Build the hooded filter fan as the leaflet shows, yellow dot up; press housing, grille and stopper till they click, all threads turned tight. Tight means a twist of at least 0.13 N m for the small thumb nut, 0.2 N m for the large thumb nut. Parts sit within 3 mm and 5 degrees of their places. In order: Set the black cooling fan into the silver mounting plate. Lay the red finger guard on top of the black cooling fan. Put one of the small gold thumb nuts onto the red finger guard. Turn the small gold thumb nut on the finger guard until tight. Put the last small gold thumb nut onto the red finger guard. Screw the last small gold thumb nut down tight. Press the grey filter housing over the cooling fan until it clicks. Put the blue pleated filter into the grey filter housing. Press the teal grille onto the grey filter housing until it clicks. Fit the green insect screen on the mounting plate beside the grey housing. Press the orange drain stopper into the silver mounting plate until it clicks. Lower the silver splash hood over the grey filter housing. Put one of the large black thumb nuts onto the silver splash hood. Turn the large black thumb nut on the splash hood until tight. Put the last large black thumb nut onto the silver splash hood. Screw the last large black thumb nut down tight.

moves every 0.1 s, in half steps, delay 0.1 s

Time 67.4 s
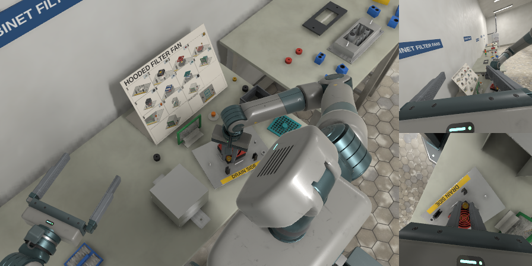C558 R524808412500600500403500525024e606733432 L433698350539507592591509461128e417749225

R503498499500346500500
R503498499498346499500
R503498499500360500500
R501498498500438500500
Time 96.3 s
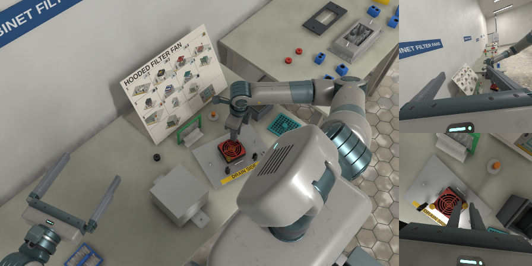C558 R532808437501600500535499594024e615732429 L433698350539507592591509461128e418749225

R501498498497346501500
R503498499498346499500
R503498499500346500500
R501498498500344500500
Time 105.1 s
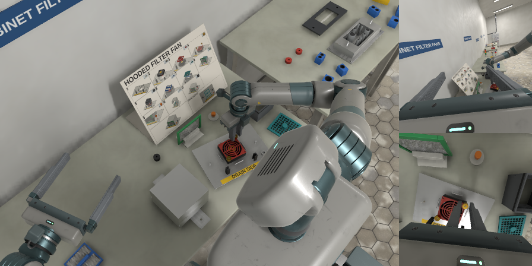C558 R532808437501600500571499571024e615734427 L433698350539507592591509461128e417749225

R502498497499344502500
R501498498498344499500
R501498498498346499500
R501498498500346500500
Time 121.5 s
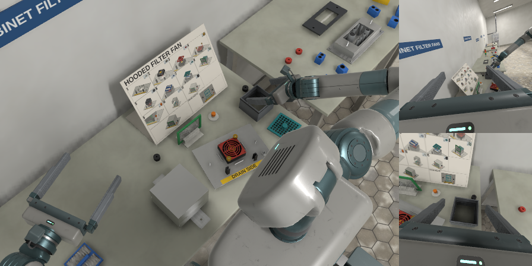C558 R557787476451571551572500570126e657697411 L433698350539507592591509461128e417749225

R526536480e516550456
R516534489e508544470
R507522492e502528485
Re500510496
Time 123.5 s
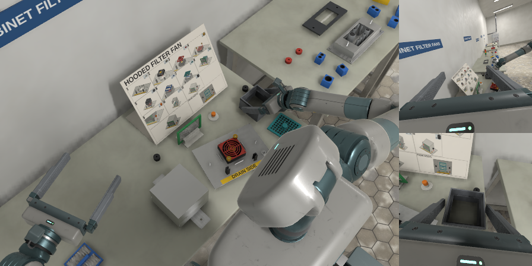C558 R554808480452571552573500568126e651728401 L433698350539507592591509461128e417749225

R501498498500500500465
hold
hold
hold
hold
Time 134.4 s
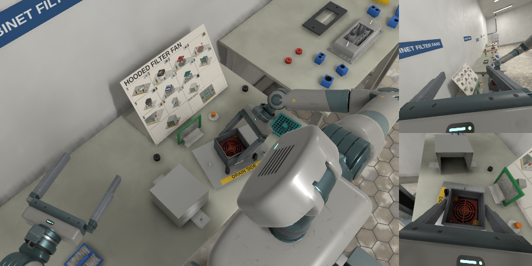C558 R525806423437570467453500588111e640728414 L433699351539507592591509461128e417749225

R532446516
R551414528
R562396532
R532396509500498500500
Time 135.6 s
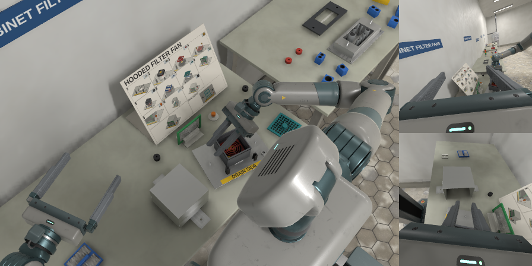C558 R505782405440570462446501584036e632727421 L433698351539507592591509461128e417749225

R356500390502486501500
R358502391502486501500
R359504389502486501500
R359508392500486500500
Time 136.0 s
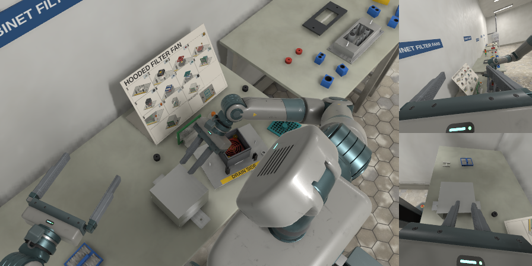C558 R483782388443571458440500580036e608747421 L433699351539507592591509461128e417749225

R359510392500486500500
R359512392500486500500
R360514390500486500500e327550447
R362518391502486501500
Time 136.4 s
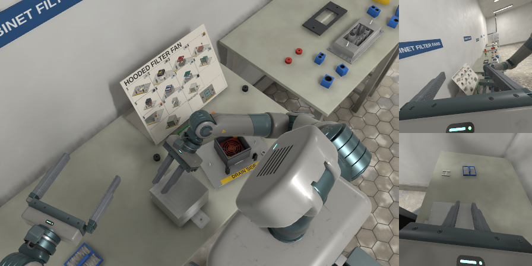C558 R460784371447571453434501575036e580759416 L433699350539507592591509461128e417749225

R362520391502488501500
R364524392502488501500
R363526394500488500500
R363530394500488500500
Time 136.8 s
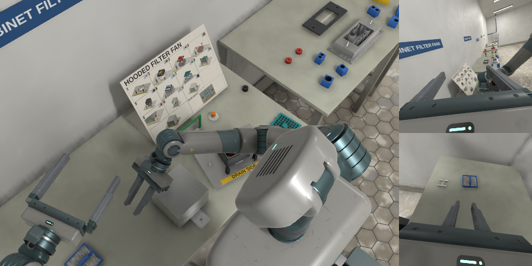C558 R438788354451571450429501570036e554765406 L433699350539507592591509461128e418749225

R363536397500488500500
R367544399501490503500e363490413
R371552399501490503500e372486406
R390558407
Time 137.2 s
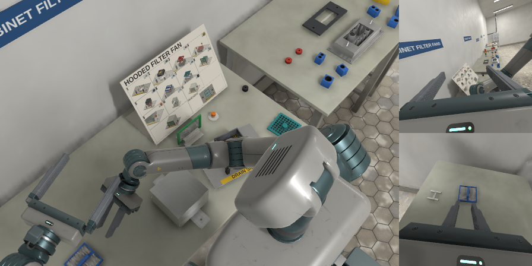C558 R417794337454571446424501565036e531764395 L433699350539507592591509461128e418749225

R413558423502496501500
R443548448502498501500
hold
hold
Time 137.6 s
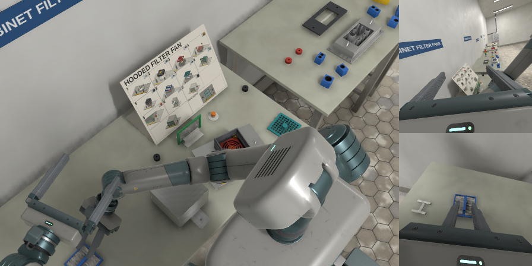C558 R403803325456571445422501563036e516762382 L433699350539507592591509461128e417749225

hold
hold
hold
hold
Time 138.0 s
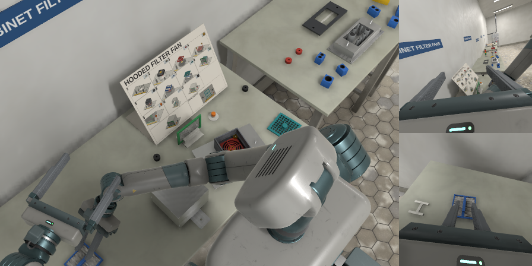C558 R402804325456571445422500563036e515761380 L433699350539507592591509461128e417749225

hold
hold
R503498502
R505498503
hold
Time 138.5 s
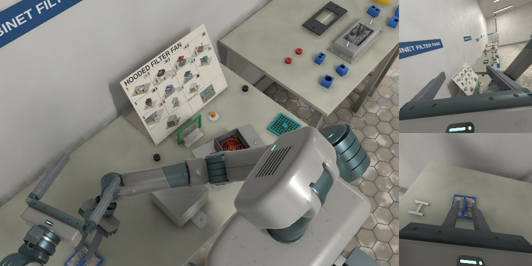C558 R402804325456571445422500563036e515761380 L433699350539507592591509461128e417749225

hold
hold
R498518487
R491538476499500502500
R484550468
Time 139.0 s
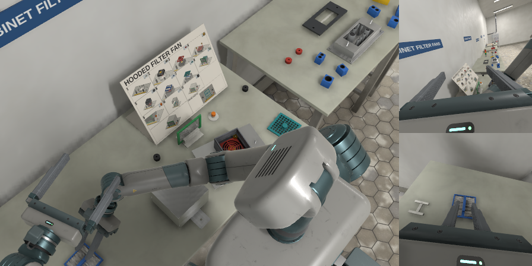C558 R402804325456571445422500563036e515762380 L433699350539507592591509461128e417749225

R481548468
R487532479
R493516489500500500500
R499504497
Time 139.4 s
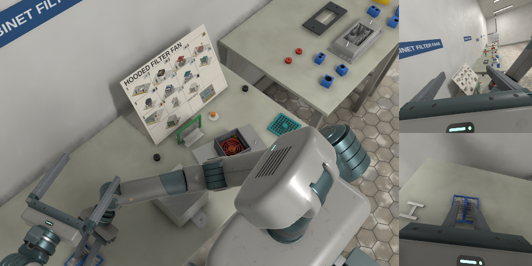C558 R399812320456570445422500563036e513762375 L433699350539507592591509461128e417749225

hold
hold
R503498499500500500464
R503498499
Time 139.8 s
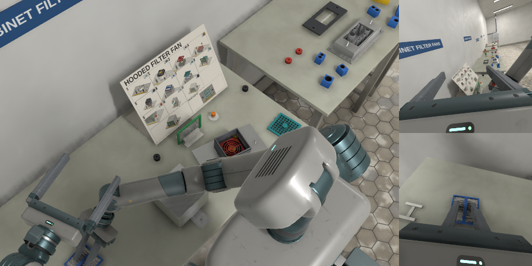C558 R399813320456570445422500563036e512762374 L433699350539507592591509461128e417749225

hold
hold
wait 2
R515462511
R532428524500502500500e524504535
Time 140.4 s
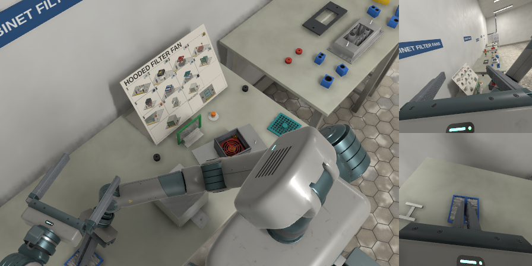C558 R399813320456570445422500563008e512762374 L433699350539507592591509461128e417749225

R561400547500504500500
R588394568500506500500
R608400584500508500500
R620408591499508502500
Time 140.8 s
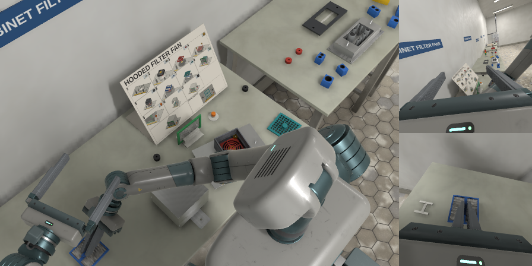C558 R405801325454571446424500564008e519763382 L433699350539507592591509461128e417749225

R627418595498510499500e610510585
R631428597498510499500
R634436599498510499500
R637444603500510500500
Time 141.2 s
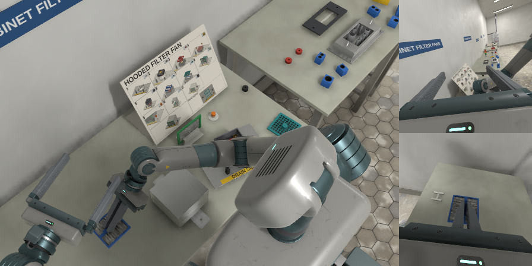C558 R426786342451570449428500569008e535765396 L433699350539507592591509461128e417749225

R638452604500512500500
R639456607500512500500
R639462607498512499500e648476564
R641466608498512499500
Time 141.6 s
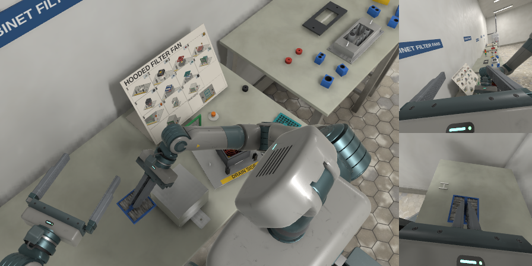C558 R447779359447570453433499574008e556763409 L433699350539507592591509461128e418749225

R641472608498512499500
R640476610500514500500
R641482611500514500500
R642486609500512500500
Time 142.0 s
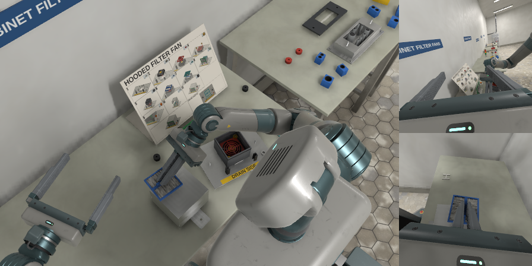C558 R468774376444570456438500579008e581758418 L433699350539507592591509461128e418749225

R642492609500512500500
R641496608500512500500
R638504609500512500500
R638512609501512498500
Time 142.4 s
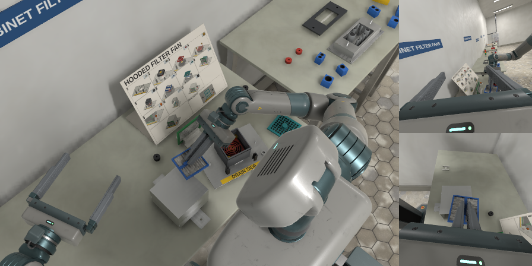C558 R490773394441570460444500583008e610745422 L433699350539507592591509461128e418749225

R636522608500512500500
R636534605501512498500
R630552602500510500500e602394481
R619566593503510499500e576422477
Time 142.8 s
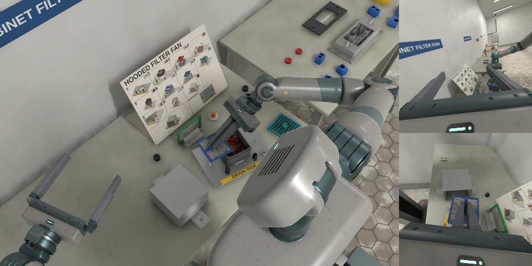C558 R511777411439570464449500586008e634725422 L433698350539507592591509461128e417749225

R594578573
R564578549503506499500
R536558526
hold
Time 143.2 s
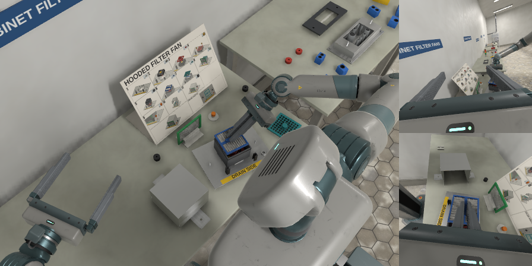C558 R525789423437570466453500588008e644716418 L433698351539507592591509461128e417749225

hold
hold
hold
hold
hold
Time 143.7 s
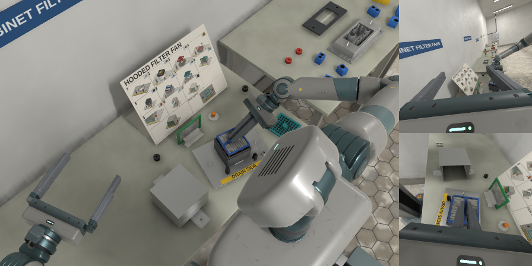C558 R526792424437571467453500588008e644718417 L433699351539507592591509461128e417749225

hold
R498498496
hold
hold
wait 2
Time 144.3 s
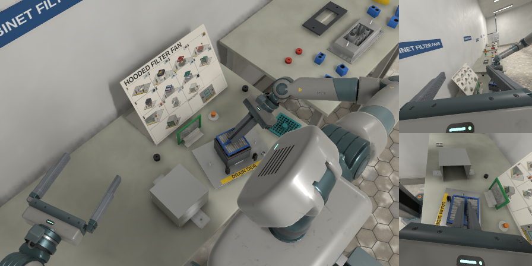C558 R526792424437571467453500588008e644718417 L433699351539507592591509461128e417749225

R502500497
R502504497
R502510497
R502514497498500499500
R502514497
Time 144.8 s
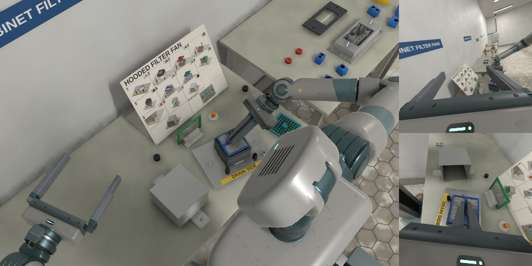C558 R526793423437571467453500588008e644719416 L433699351539507592591509461128e417749225

R501514498
R501512498
R501512498
R501512498
